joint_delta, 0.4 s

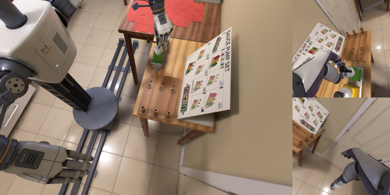R joints 17 111 13 114 105 -74 28, 431 -396 1193, 0 0 -100, 100 0 0, 96, tips 15 -12 123, 21 106 124, 4 106 125, -13 107 122, -28 104 102. L joints 117 55 -114 98 115 -51 -15, 572 214 1033, -2 0 -100, -63 78 1, 19, tips 15 -28 124, 24 -62 125, 6 -63 125, -10 -43 56, -22 -42 51. Torso joints 655. Base. Camera 656 -356 1626, -12 38 -92, 97 23 -3

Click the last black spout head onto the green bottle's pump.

R500500501499501499500500t500500500 L511499495499507497498485t504469488i498515495m499514494r500500500l500500500
